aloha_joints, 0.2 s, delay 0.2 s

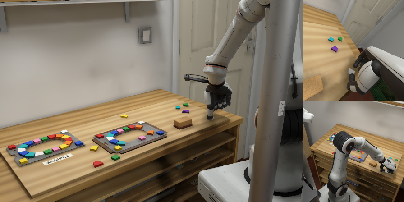R joints 4 6 132 -70 26 84, 558 -93 25, 0 0 -100, 78 -63 0, 15, tips 25 41 154, 24 92 156, 9 62 105, -14 57 93, -30 56 84. Torso joints 447. Base. Camera -536 608 550, 88 -34 -33, -36 -93 -1
[0.070, 0.108, 2.300, -1.229, 0.451, 1.475, 0.11, 0.025, 0.041, 0.154, 0.024, 0.092, 0.156, 0.009, 0.062, 0.105, -0.014, 0.057, 0.093, -0.030, 0.056, 0.084, 0.447, 0.000, 0.000, 0.000]

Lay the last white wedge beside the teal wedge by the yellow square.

[0.066, 0.130, 2.301, -1.278, 0.450, 1.539, 0.11, 0.025, 0.041, 0.154, 0.024, 0.092, 0.156, 0.009, 0.062, 0.106, -0.014, 0.057, 0.093, -0.030, 0.056, 0.084, 0.447, 0.000, 0.000, 0.000]
